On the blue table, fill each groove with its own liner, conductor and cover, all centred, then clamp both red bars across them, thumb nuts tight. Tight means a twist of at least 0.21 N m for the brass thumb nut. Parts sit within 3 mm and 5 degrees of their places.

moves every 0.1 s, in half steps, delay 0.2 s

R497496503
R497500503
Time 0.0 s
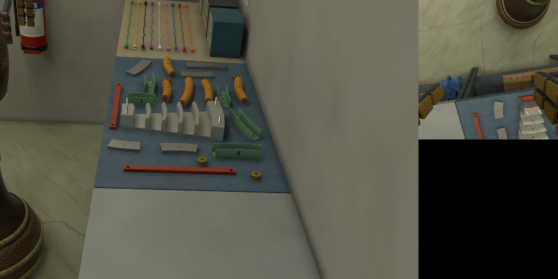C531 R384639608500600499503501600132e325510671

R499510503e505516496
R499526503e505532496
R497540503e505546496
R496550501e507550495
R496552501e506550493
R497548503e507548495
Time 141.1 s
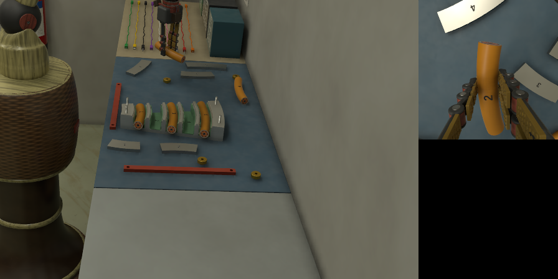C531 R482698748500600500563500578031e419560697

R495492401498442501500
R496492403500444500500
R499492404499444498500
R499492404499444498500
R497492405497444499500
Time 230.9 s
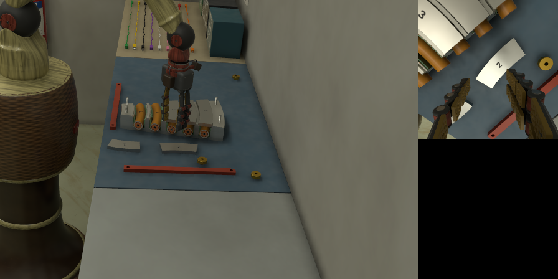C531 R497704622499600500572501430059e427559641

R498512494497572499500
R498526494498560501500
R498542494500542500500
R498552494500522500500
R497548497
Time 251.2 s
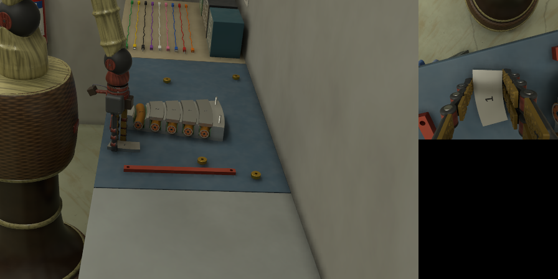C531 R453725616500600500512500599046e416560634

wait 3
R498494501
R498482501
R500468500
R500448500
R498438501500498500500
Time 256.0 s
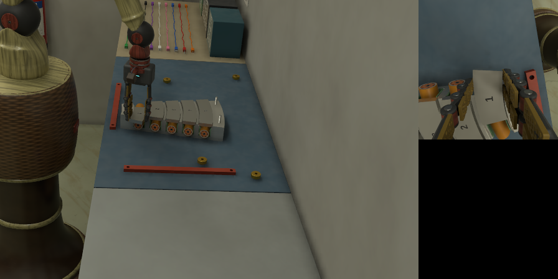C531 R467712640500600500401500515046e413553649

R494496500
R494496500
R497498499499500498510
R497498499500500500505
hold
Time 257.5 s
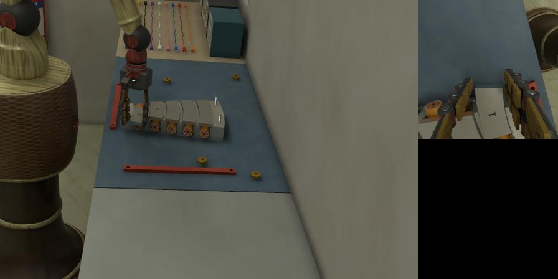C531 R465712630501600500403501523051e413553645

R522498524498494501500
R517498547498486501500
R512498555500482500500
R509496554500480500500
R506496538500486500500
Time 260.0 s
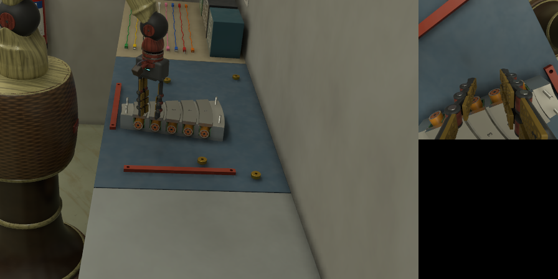C531 R479699623500600500413500549036e412551644

R557496423497570499500
R559498423497568499500
R560508420497566499500
R559520423500564500500
R548540435499552498500
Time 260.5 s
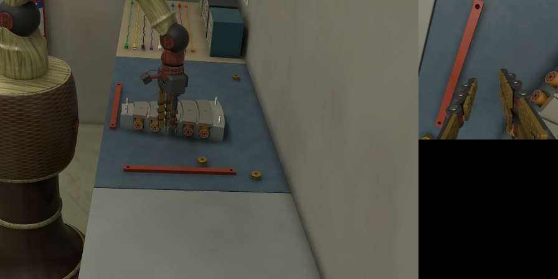C531 R495699603500600500456500590036e424557634

R536554453497536499500
R517556477497518499500
R505544492
R498524501
hold
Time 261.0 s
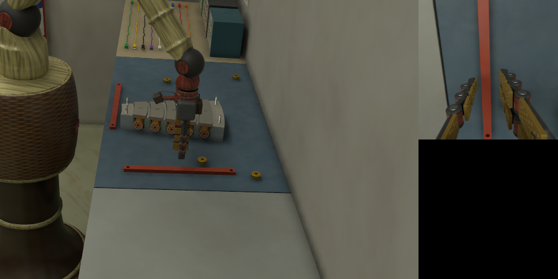C531 R505711590499600501489499599036e436569624

R499498503
hold
hold
hold
hold
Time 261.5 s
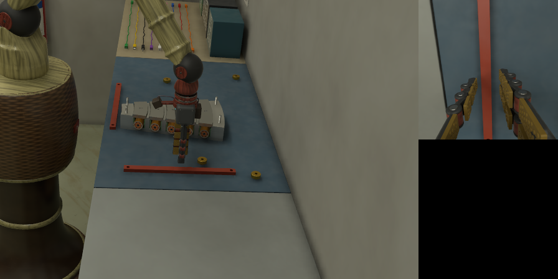C531 R505713589500600500489500599036e437571623

R498494505
hold
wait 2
R499514496
R500532494500502500500
R498544494
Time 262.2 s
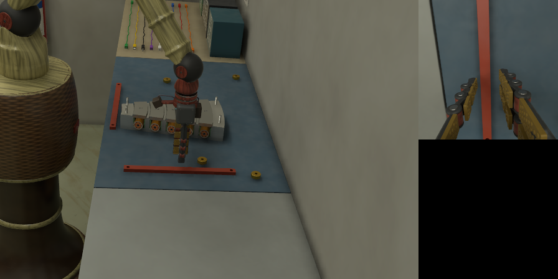C531 R505713590500600500489500599036e437571623

R499540496500504500500
R497530499499502498500
R497522503
R497510503
hold
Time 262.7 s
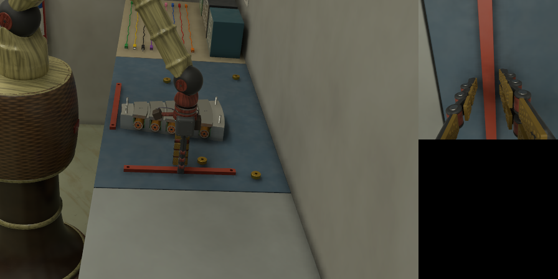C531 R505723588500600500491500600036e441577620

hold
R498496501500500500474
hold
hold
hold
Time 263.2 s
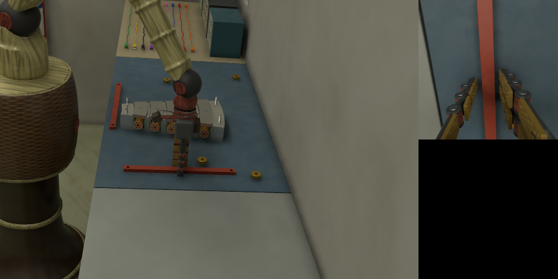C531 R505725588500600500491500600036e442578620

hold
hold
hold
hold
hold
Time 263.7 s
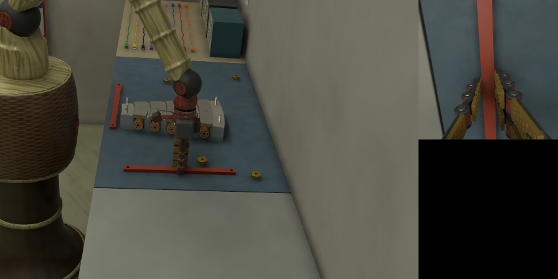C531 R505725588500600500491500600020e442578620

hold
R499490503
R499464503
R499432503
R500398511499502498500
R495382526500504500500
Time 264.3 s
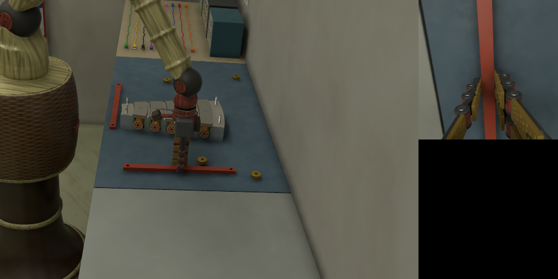C531 R505722589500600500491500600020e441577621

R491392555500504500500
R488416581500504500500
R482452607498506501500
R482470613500506500500
R480486618501506502500
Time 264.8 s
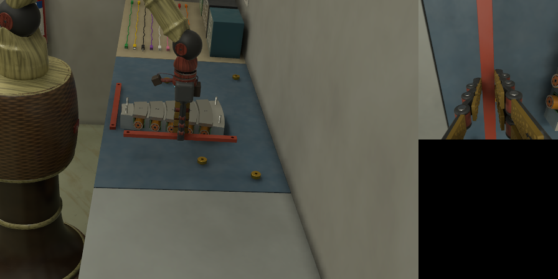C531 R503699601501600499494501600020e430562630

R479490617503506501500
R480492618501506502500
R479494617500506500500
R480498608
R481504592502504499500
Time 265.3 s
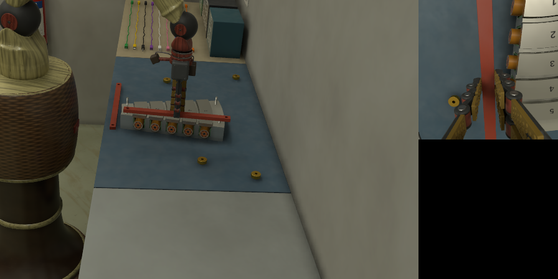C531 R498697633500600498501502600020e424555647

R488514564
R494518536
R496514512
hold
hold
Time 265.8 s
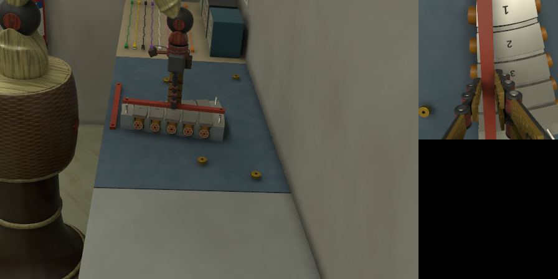C531 R495702648500600499503501600020e424555653

R497492499
hold
hold
hold
R499494496
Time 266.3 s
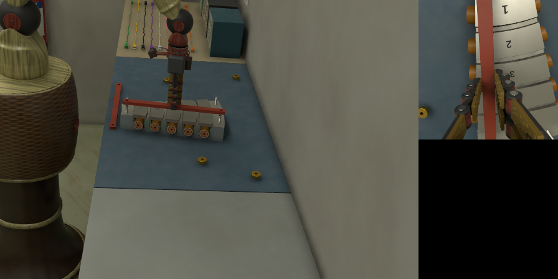C531 R495702648500600499503501600020e424556653

hold
R499494496
hold
hold
hold
R499496498
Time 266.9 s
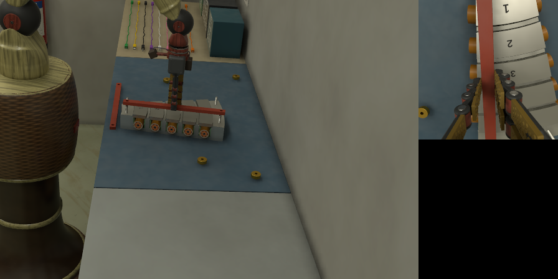C531 R496702648500600499503501600020e424556653

R499500496502502499500
R499502496
R497502499
R497502499
R497504499
R497508499
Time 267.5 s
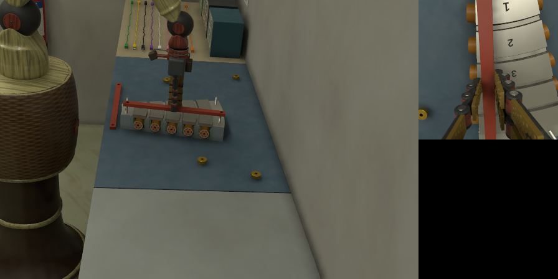C531 R496703648500600500503500600020e425557653

R497510499
hold
hold
R497504499
R497498499
R496498501
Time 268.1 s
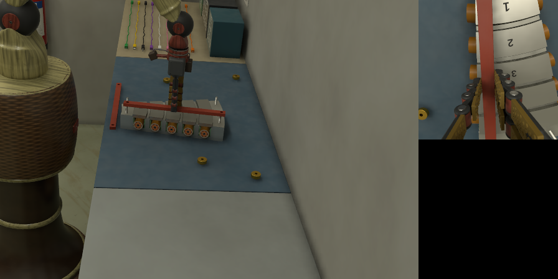C531 R496703648500600500503500600020e426557653

hold
R494498502
R494498500
R493498498
R494498496
R496498495
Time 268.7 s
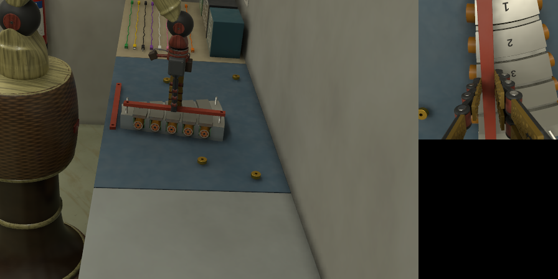C531 R496703648500600500503500600020e425557653

R498498494
R500498496
hold
R502498499
hold
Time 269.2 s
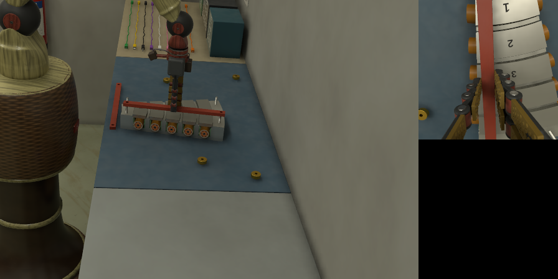C531 R496703648500600500503500600020e425557653

R501498502
hold
R499498503
R496498501
R496504500
R497510499
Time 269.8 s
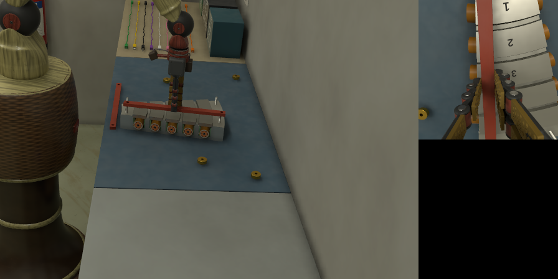C531 R496703648500600500504500600020e426557653

hold
hold
R497504499
R497498497
R496498495
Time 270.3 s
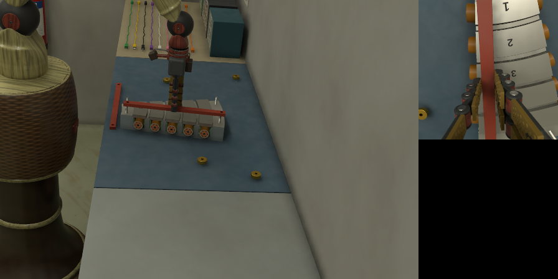C531 R496703648500600500503500600020e426557653

R495498493
R493498494
R490498497
R492498501
R493498505
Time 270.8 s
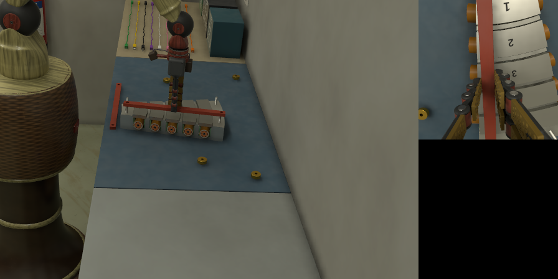C531 R496703647501600500503500600020e425557653

R500494506
R504490505
R507490502
R509490501
R506492498
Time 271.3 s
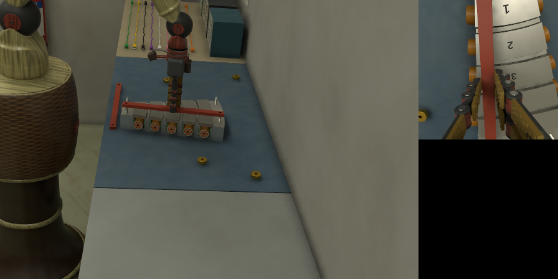C531 R495704648500600499503501600020e425557653

R507492495
R506492493
R504490492
R502490493499500498500
R500490496
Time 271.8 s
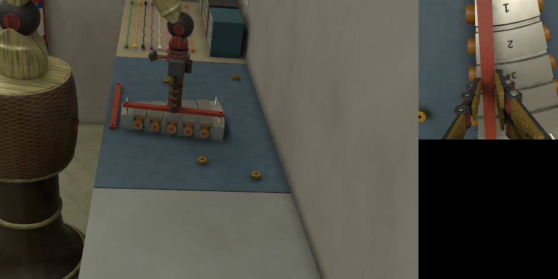C531 R496704648499600500503500600020e426557653

R500496500
R501502502
hold
hold
hold
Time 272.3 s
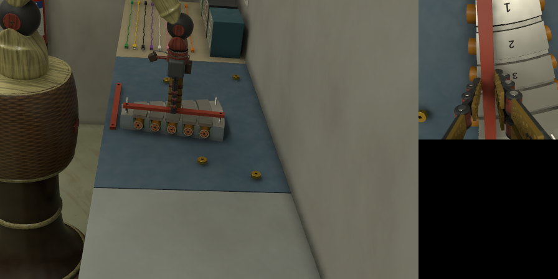C531 R496705648500600500503500600020e427558653

R501502497
R501510497500500500500
R501512497
R502508499500500500500
R500502500
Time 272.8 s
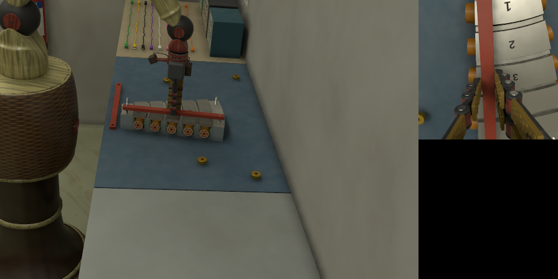C531 R496707648499600500503500600020e428559653

R499504498501500497510
R501500497499500498508
R501500497500500500500
hold
hold
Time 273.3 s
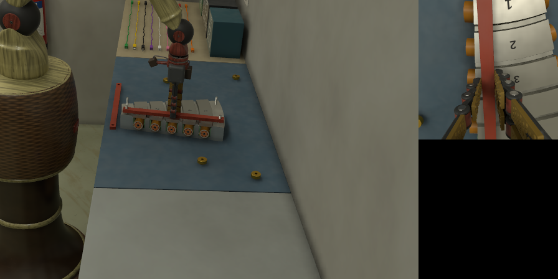C531 R496709648499600500503500600020e430560653

hold
hold
hold
hold
hold
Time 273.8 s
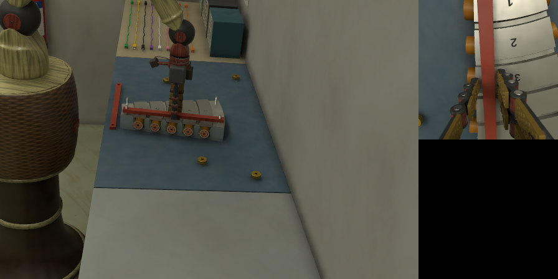C531 R496710648499600500503500600028e430560652

R496498500
hold
R495496498
hold
hold
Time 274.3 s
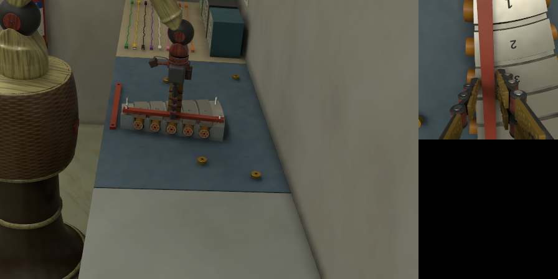C531 R496710648499600500503500600028e430560653

hold
R498466501500500500508
R491440505500494500500
R464436524501472497500
R429460545502448499500
R413480558500432500500
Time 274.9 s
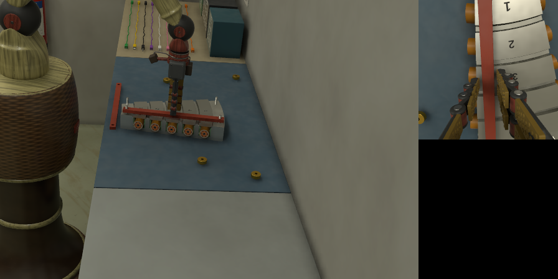C531 R495704648499600500502500600028e426557653

R415490559500428500500
R418496556501426502500
R421498551501426502500
R423498550503426501500
R423496550503426501500
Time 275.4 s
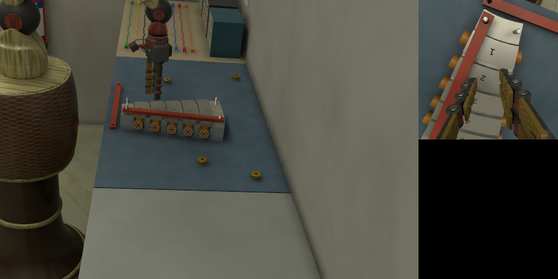C531 R476699662500600499449501586036e410549659

R423496550503426501500
R421498553503426501500
R418506554503426501500
R416516555503430501500
R426536547503440501500
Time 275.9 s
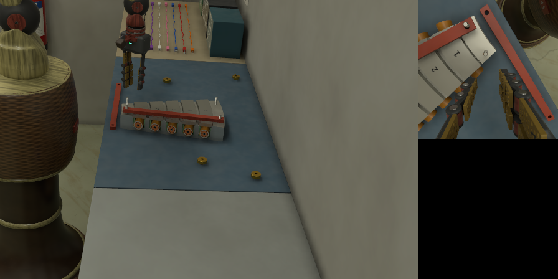C531 R457699675500600499407501538036e397545663

R441554537503456501500
R465560521503476501500
R484552508503490501500
R496530500
hold
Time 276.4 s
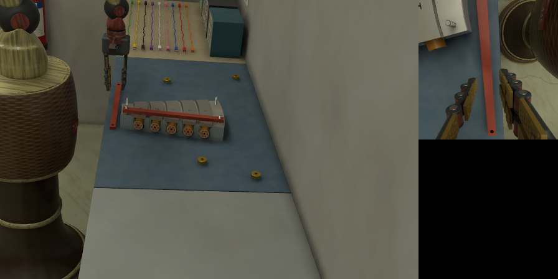C531 R441709686500600499400500493036e396548668

hold
hold
hold
hold
hold
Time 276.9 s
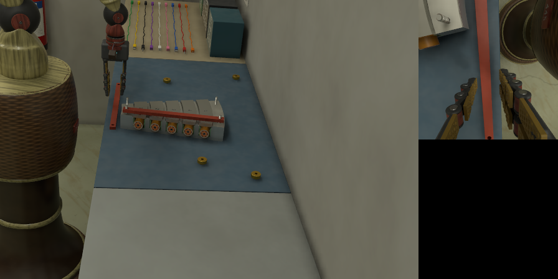C531 R440713686500600500400500492036e400550670

R502498499
hold
hold
hold
R502524493
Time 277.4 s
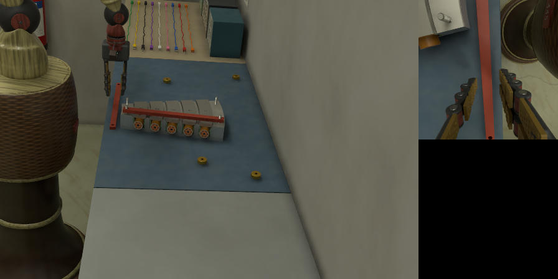C531 R441714687500600500400500492036e400550670

R503550490
R504558492500498500500
R501544497499498498474
R499522498
hold
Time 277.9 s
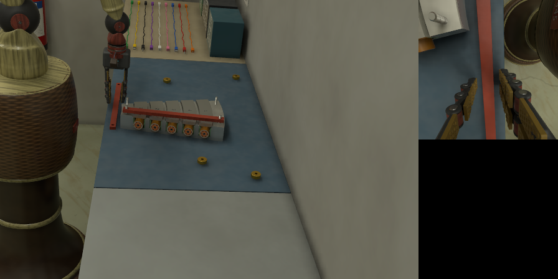C531 R442722686499600500400499491036e408555672

hold
hold
hold
hold
R497498499
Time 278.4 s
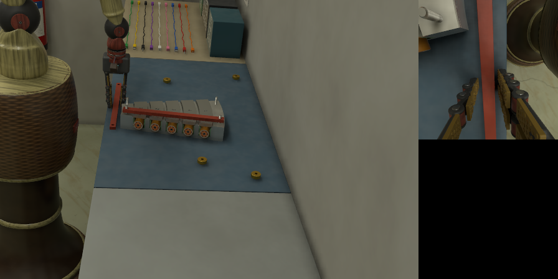C531 R442725685500600500400500491027e411557673

hold
hold
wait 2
R497492499
R499466498
R502432499500504500500
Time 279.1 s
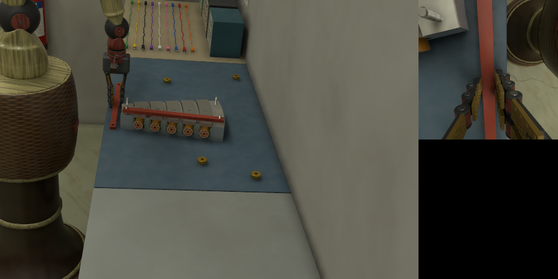C531 R442725686500600500400500491020e410557673

R509402497500520500500
R517392494500538500500
R537404490500552500500
R556424485500556500500
R571450480500558500500
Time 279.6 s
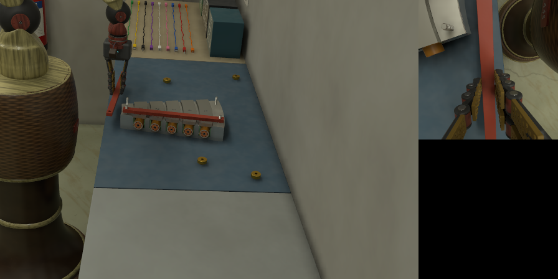C531 R443709685500600500400500504020e397548668

R578466480500558500500
R575480478500558500500
R575486478499558498500
R574490477499558498500
R574492477499558498500
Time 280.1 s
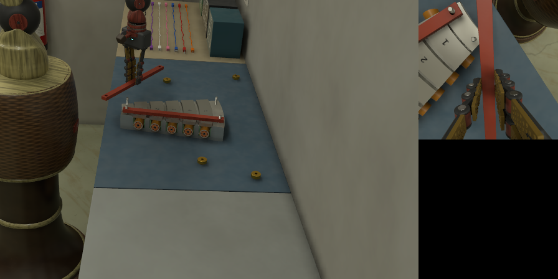C531 R462698680499600500418499557020e402547665

R579494477499558498500
R581496476499558498500
R583498476499554498500
R578504475499548498500
R559514482499534496500
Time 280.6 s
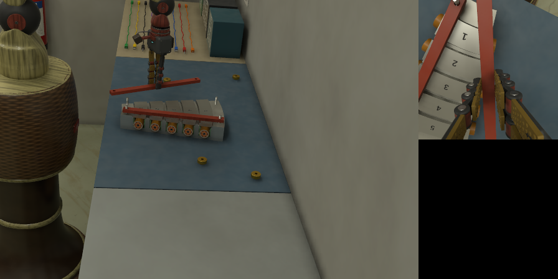C531 R483698675499600500458500591020e416551664

R534520487499520496500
R509512495
hold
hold
R497492499
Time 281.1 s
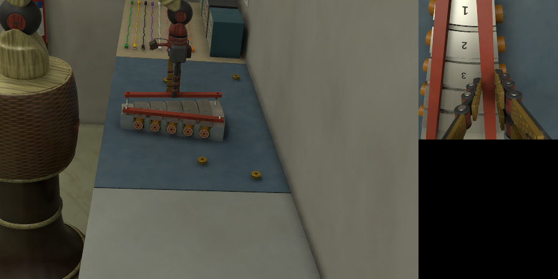C531 R494703671500600499479501598020e423556663

hold
R502496499
R499500498502502499500
R497502499
R497502497
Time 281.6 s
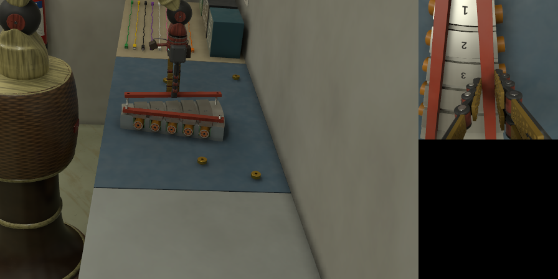C531 R494702671500600499478501598020e424556663

R497502499
R497506499
R497508499
R497512499
hold
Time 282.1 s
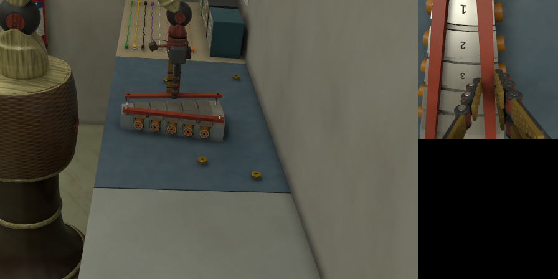C531 R494703672500600500479500598020e425556663

hold
R497506499
R499500496
R499498496
R498498494
